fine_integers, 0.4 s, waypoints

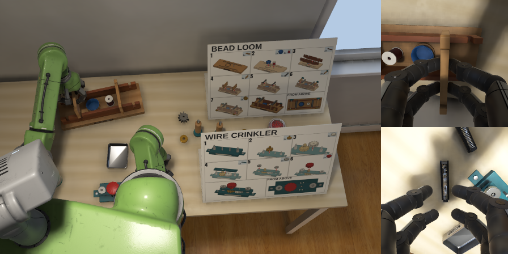R 312 -174 83, 0 0 -100, -69 72 0, 23, tips 19 -22 146, 18 17 146, -18 17 146, -18 -16 146. L 567 88 125, 0 0 -100, -18 98 0, 3, tips 18 9 145, 18 -10 146, -18 -10 146, -18 9 146. Base. Camera -103 -269 1469, 37 -2 -93, -6 -100 0
31230,-17352,8277,11692,-29149,40,2323,1863,-2244,14638,1842,1679,14577,-1842,1681,14596,-1842,-1634,14578,56657,8799,12514,2795,-31270,-67,286,1838,903,14523,1842,-983,14593,-1842,-986,14573,-1842,902,14576,0,0,0

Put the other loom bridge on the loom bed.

31221,-17314,8259,11722,-29156,-3,1360,1863,-1804,14569,1842,1432,14467,-1842,1440,14485,-1842,-1393,14478,56752,8865,12050,2789,-31230,234,0,1838,-2153,12533,1842,3471,11151,-1842,3469,11128,-1842,-3480,11135,24,40,6
